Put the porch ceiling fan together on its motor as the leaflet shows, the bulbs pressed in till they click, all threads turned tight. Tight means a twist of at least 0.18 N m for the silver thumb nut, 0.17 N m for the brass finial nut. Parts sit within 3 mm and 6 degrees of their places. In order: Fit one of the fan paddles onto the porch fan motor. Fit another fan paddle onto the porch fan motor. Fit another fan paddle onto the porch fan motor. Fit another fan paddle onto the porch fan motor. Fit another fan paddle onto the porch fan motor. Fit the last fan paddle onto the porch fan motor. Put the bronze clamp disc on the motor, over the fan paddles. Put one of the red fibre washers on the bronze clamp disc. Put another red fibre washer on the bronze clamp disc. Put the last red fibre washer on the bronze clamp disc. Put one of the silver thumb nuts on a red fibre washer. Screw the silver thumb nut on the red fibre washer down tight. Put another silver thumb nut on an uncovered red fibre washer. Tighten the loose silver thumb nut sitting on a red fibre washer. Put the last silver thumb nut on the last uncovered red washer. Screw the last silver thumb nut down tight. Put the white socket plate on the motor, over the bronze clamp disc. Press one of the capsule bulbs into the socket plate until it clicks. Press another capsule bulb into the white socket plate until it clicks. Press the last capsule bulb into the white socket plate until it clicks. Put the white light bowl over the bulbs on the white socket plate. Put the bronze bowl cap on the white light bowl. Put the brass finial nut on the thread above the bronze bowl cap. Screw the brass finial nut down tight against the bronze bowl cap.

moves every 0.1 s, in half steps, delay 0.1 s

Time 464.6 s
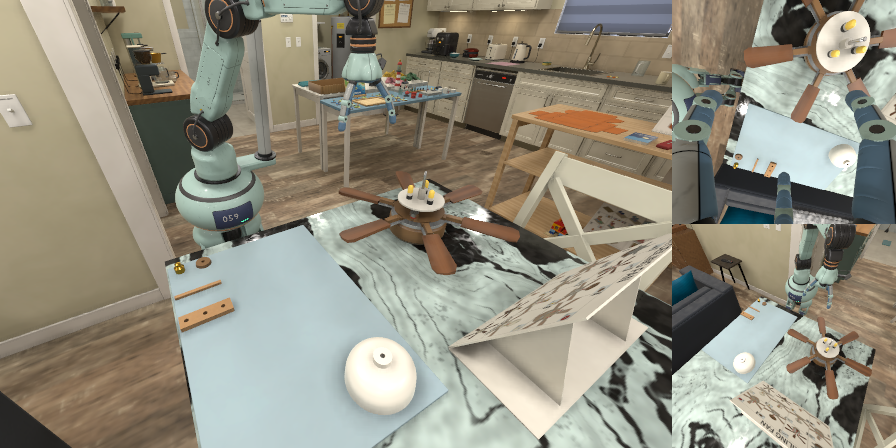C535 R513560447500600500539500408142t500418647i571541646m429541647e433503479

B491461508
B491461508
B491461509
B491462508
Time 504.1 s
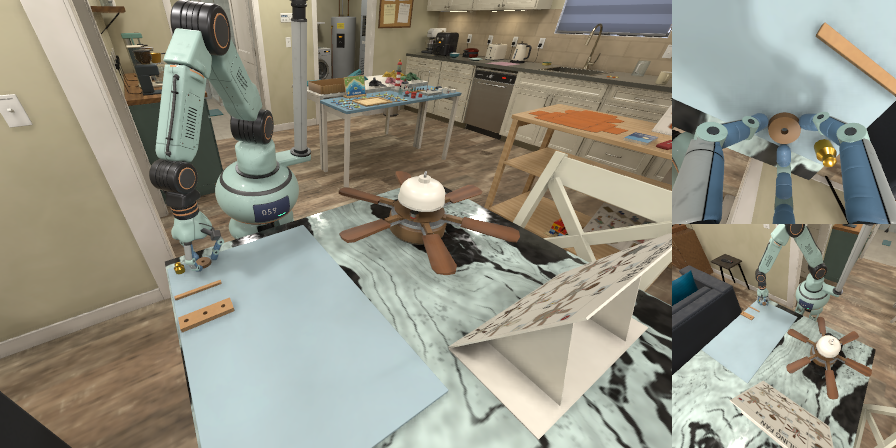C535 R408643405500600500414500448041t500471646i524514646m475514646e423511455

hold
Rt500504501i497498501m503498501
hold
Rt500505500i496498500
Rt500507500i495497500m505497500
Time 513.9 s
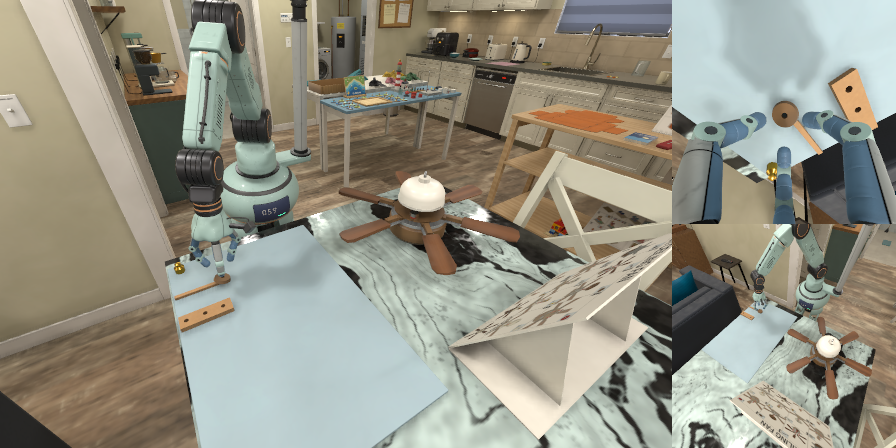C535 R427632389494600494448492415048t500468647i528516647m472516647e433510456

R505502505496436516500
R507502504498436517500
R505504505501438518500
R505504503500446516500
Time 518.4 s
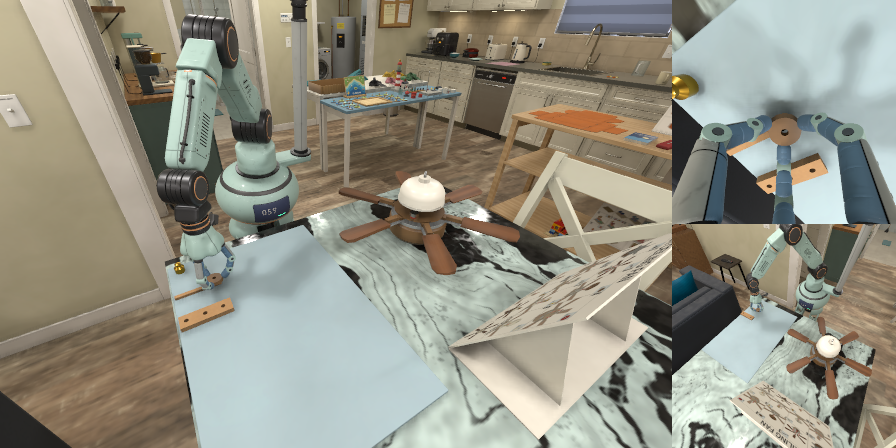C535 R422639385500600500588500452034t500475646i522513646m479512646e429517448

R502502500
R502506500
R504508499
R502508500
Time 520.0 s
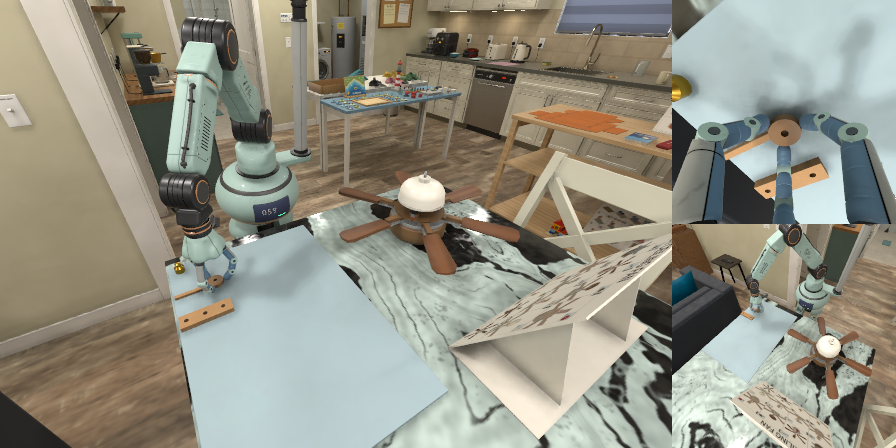C535 R423641385500600500588500452041t500472646i525515646m476514646e429518447

hold
Rt500498501i501500501
hold
R500502500
R500504500
R500504500
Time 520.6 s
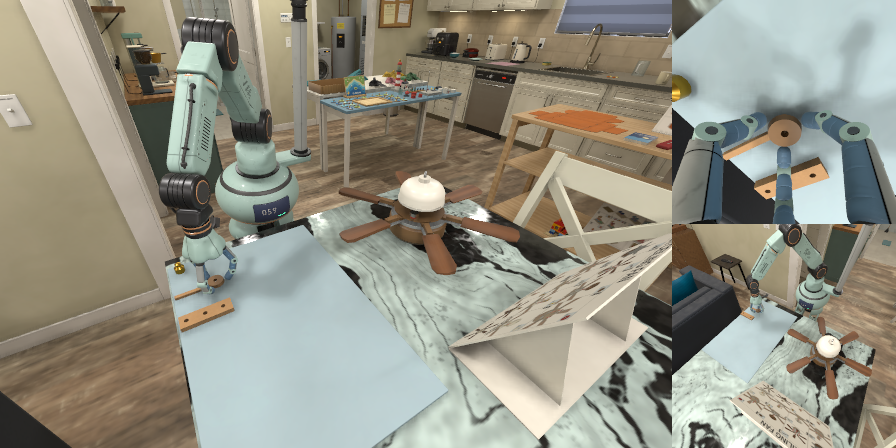C535 R423642385500600500588500452046t500469647i527515647m473515646e429518447

R500502500
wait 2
Rt500511500i490495500m509495501
Rt500504499i496498499m503498499
Rt500504500i496498500m503498500
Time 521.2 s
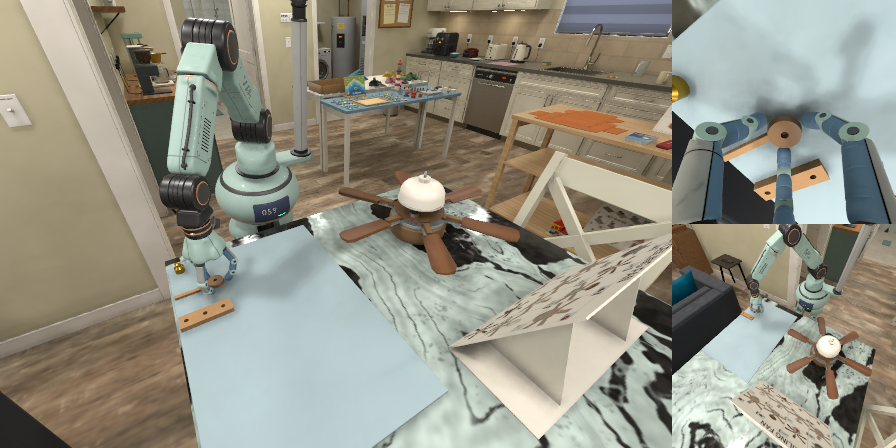C535 R423642385500600500588500452043t500471647i526515647m474515646e429519446

Rt500503498i496498498m504498498
Rt500508498i491495497m509495497
Rt500512496i486492494m514492495
Rt500512496i485491494m514492494
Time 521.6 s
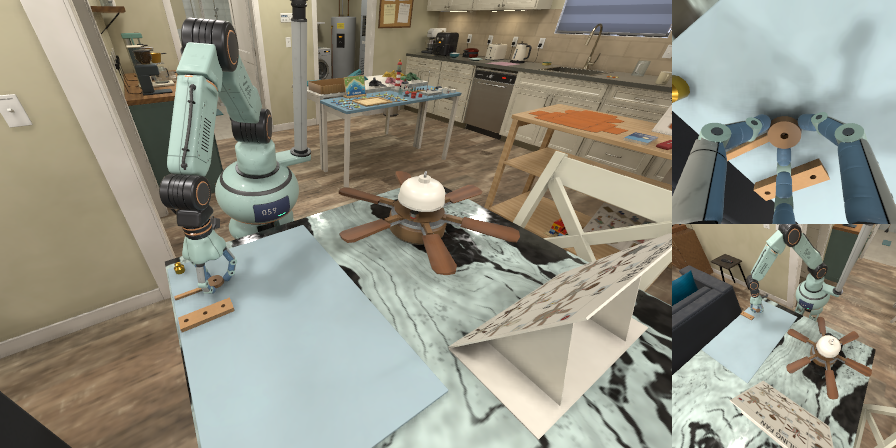C535 R423642385500600500588500452036t500474646i523513647m477513646e429519446

Rm514492494
hold
Ri486492494
hold
R500494500
R500480500
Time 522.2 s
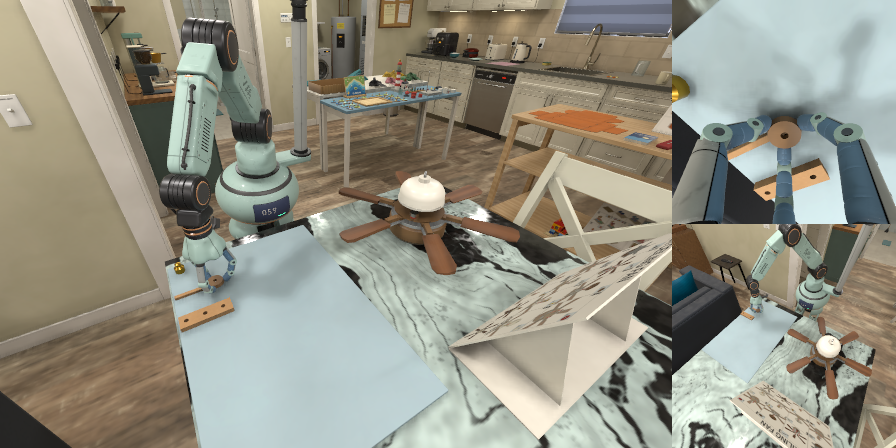C535 R423642385500600500588500452035t500475646i522513647m478513646e429519446

R516458506500496500500
R542436518500490500500
R570430530500482500500
R595442540500476500500
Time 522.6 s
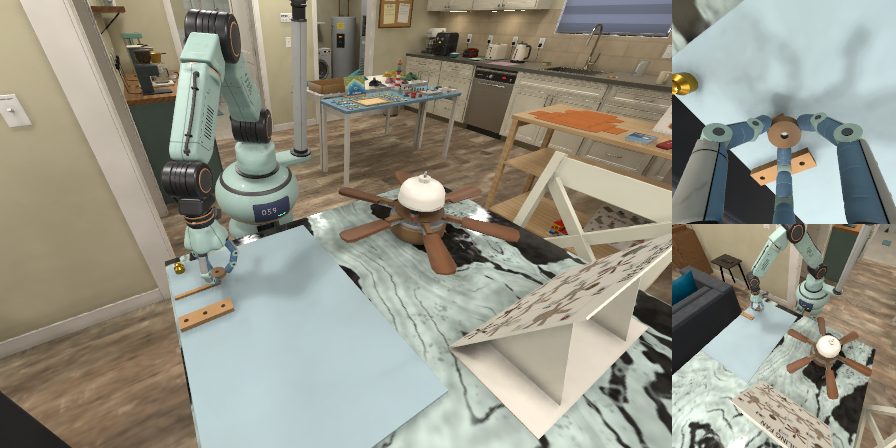C535 R427633387500600500589500455035t500475646i522513647m478513646e431513452

R608456545502472500500
R611460546502472500500
R611460546502472500500
R611460546502472500500
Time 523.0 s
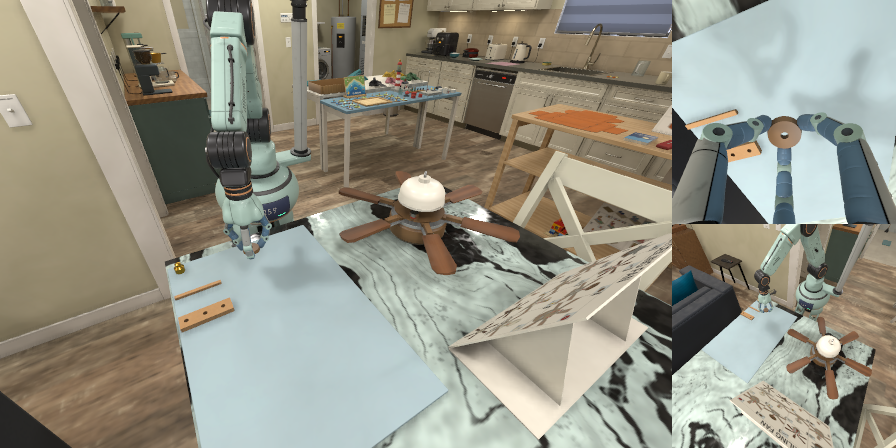C535 R449622396500600500596500473035t500475646i522513647m478513646e440506463

R611460546500472500500
R611460546501472498500
R611460546501472498500
R611460546501472498500
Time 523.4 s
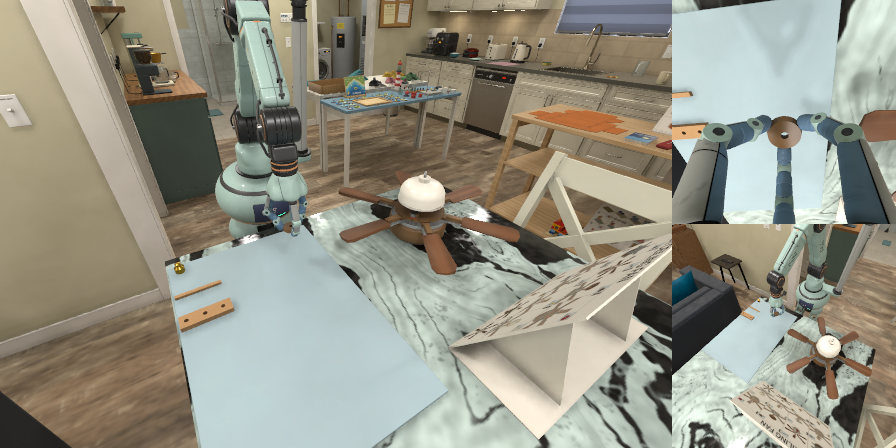C535 R474613406499600500600501494035t500475646i522513647m478513646e446502472

R611460546502472500500
R611460546502472500500
R611460546501472498500
R611460548501472498500
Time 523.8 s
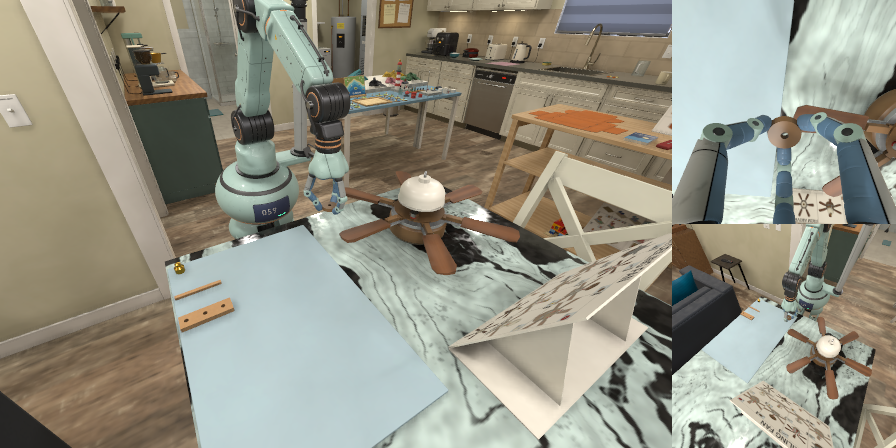C535 R498604416499600500599501516035t500475646i522513647m478513646e453501478

R609460548501472498500
R609460546502472500500
R611460546500472500500m513491494
R611464546500472498500
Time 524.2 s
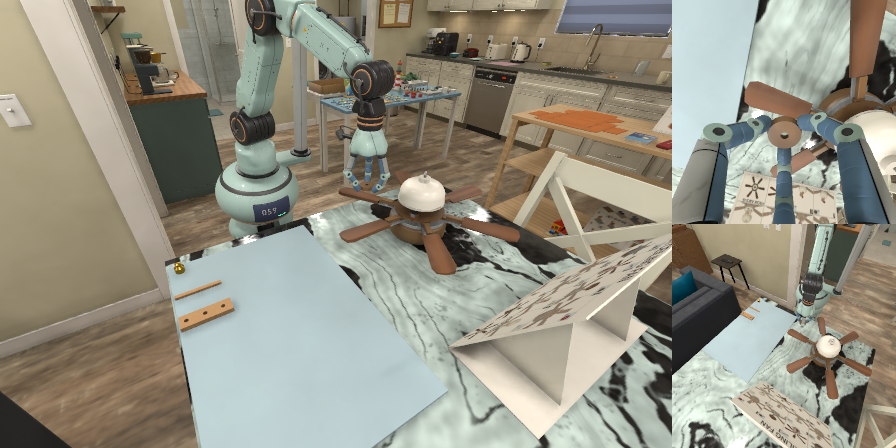C535 R522595426499600500593501537035t500475646i522513647m478513646e461503480

R611466546501470498500
R611468548501470498500
R613474547501472498500
R611482548500472500500
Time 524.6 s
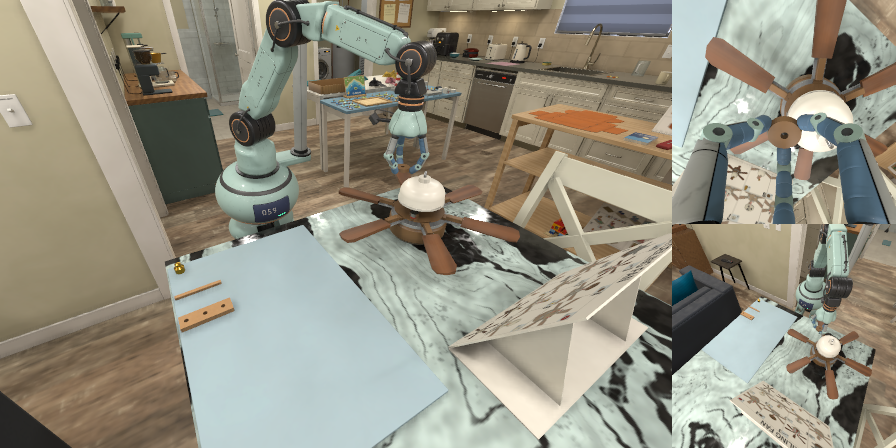C535 R547587436500600500583500556035t500475646i522513647m478513646e474510480

R593500540500476500500
R558522524500484498500
R527526510
R509514502501498498500
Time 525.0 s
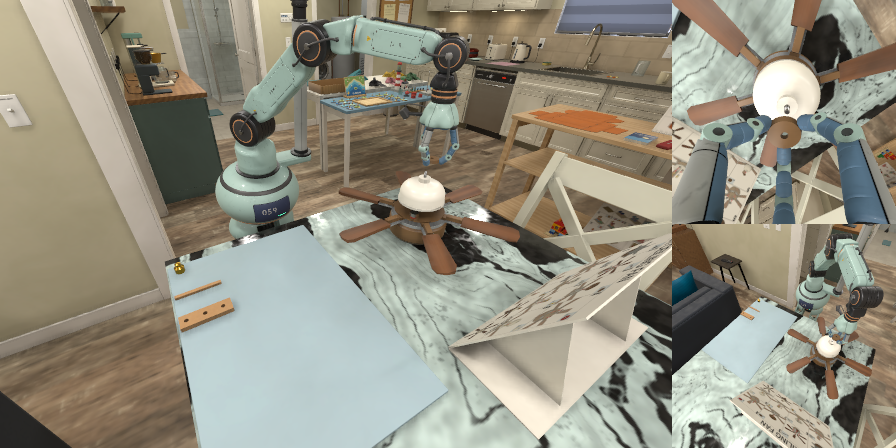C535 R566587445499600500572501570035t500475646i522513647m478513646e488520481

hold
hold
hold
R484502504
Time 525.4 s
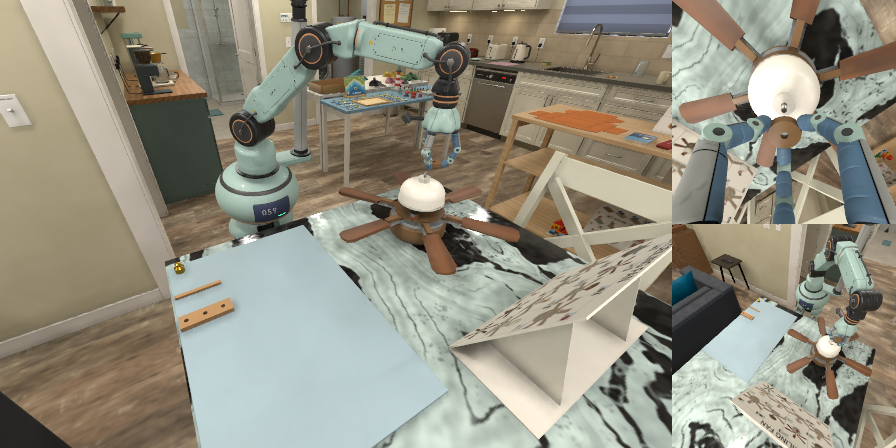C535 R567589445500600500571500570035t500475646i522513647m478513646e489521481

R472506505
R476514504
R490520502
R498516500
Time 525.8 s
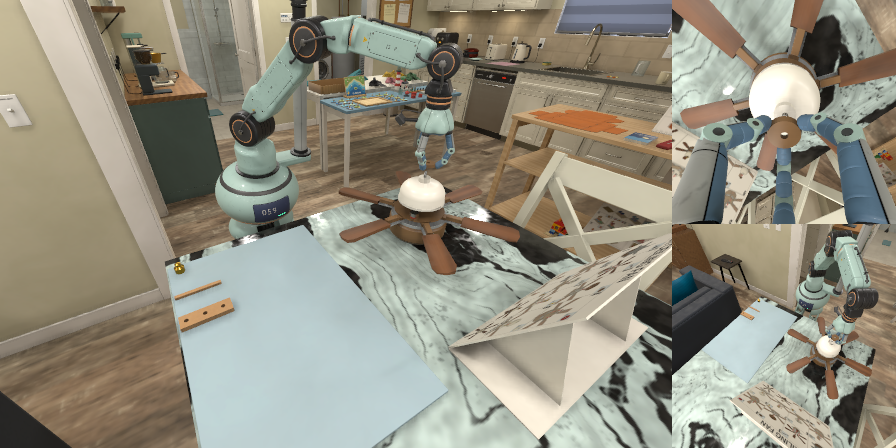C535 R563590446500600500571500570035t500475646i522513647m478513646e485517481

hold
hold
hold
R500508500
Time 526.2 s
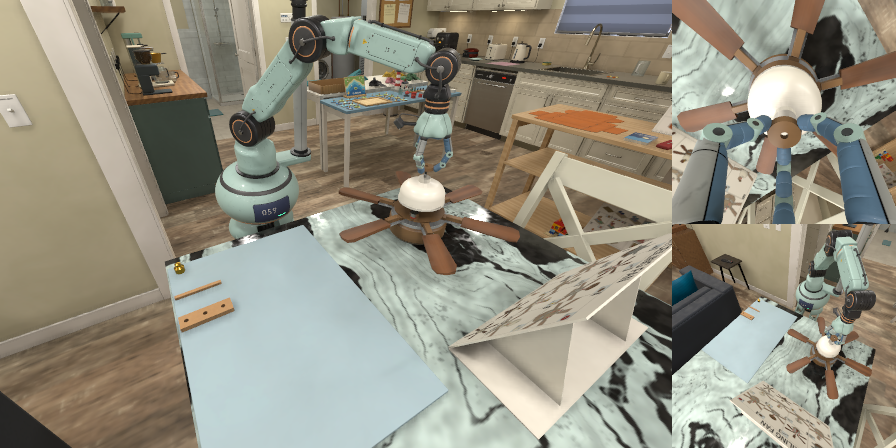C535 R563592446500600500571500570035t500475646i522513647m478513646e485517481

R500514500
R500512500
R502510500
R502510500
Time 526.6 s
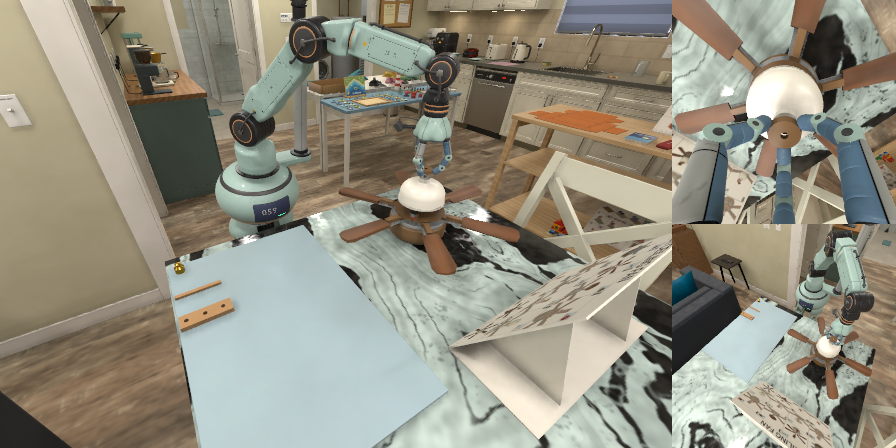C535 R563595446500600500571500570035t500475646i522513647m478513646e485518481

R500510500
hold
hold
hold
R500508500
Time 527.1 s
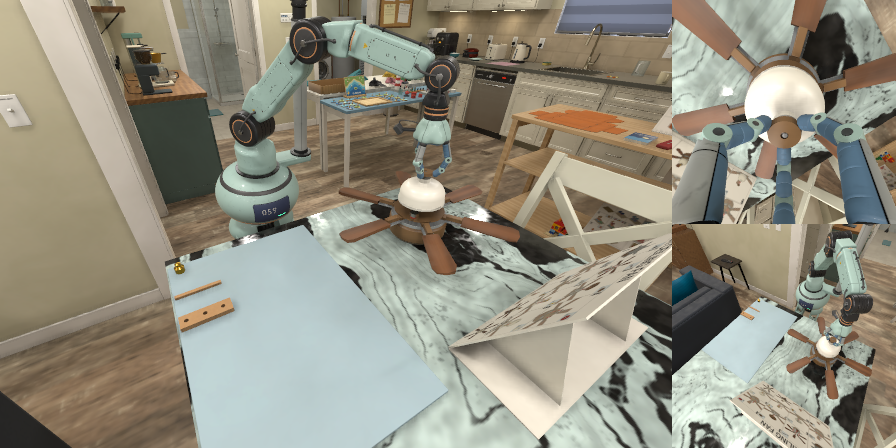C535 R563596446500600500571500570035t500475646i522513647m478513646e486518481

R500514500
R500514500
R500512500
hold
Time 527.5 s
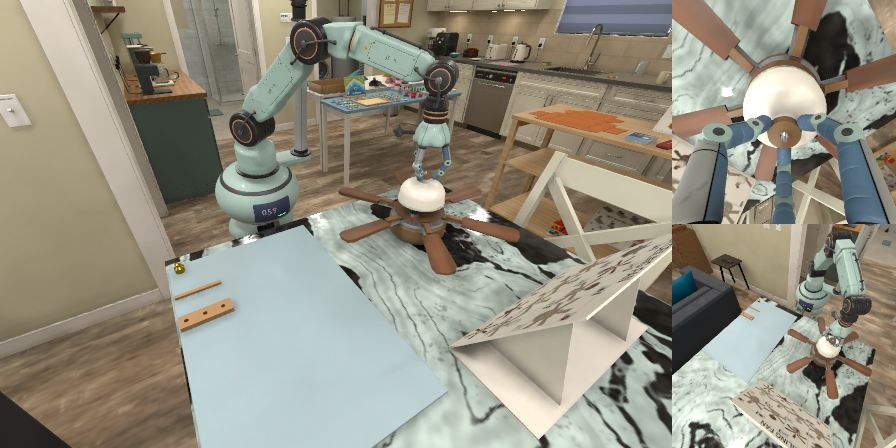C535 R563599446500600500571500570035t500475646i522513647m478513646e486518481

hold
R500502500t500508497i489494495m510494496
Rt500503499i496498499m504498499
Rt500499500i501500500m499500500
Rt500497500i503502500m497501500
Rt500496500i503502500m497502500
hold
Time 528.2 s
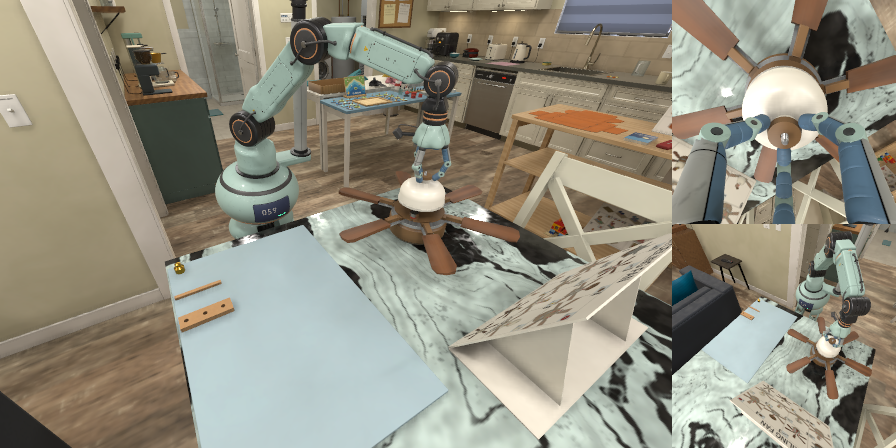C535 R563599446500600500571500570040t500473647i524514647m475514647e486519481

Rt500498500m499501500
Rt500499500
Rt500499500
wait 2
R500486500
R496470499
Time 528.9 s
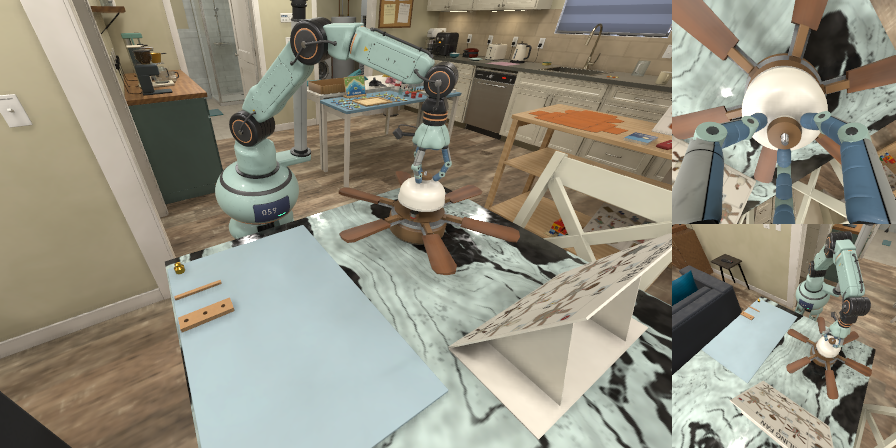C535 R563599446500600500571500570044t500470647i526515647m474515647e486519481

R476446494500506500500
R453432485500514500500
R419452475500522500500
R395486469500528502500
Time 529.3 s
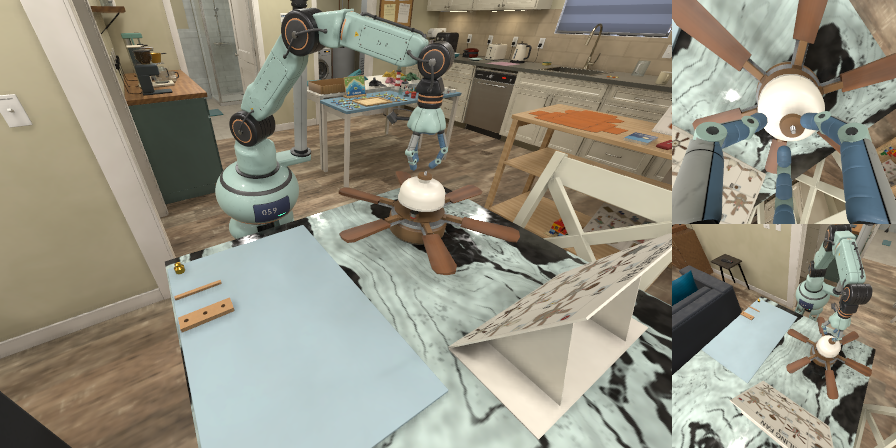C535 R556588444501600500576499565044t500470647i526515647m474515647e480513482

R383506464500530502500
R383516464500530500500
R384522466500532500500
R384524466500532502500
